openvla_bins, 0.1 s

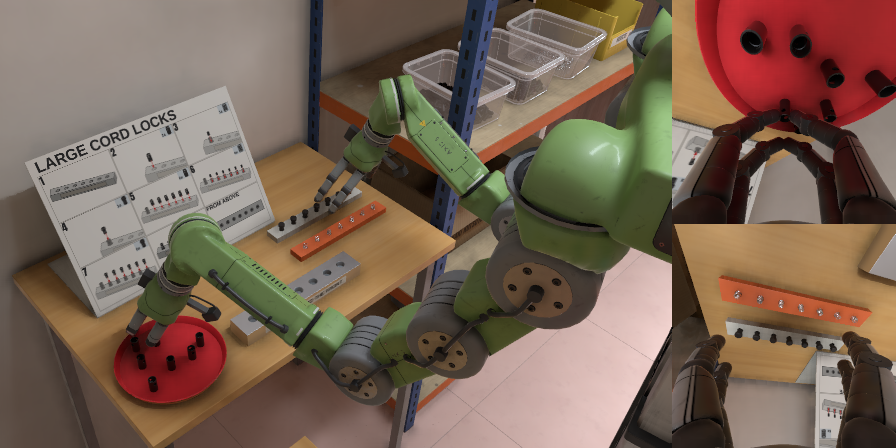R 20 -82 1416, -37 57 74, -53 52 -67, 126, tips 18 -74 147, 18 74 147, -18 74 147, -18 -74 147. L -325 180 1177, -47 60 65, -26 61 -75, 8, tips 18 13 147, 18 -12 147, -18 -6 145, -18 6 145. Base. Camera 943, 4 -77 -64

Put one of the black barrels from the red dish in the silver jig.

128 128 128 128 128 128 255 128 128 128 128 128 128 128 128 128 128 128 128 130 121 124 128 128 128 0 128 128 128 128 128 128 128 128 128 128 128 128 128 128 128
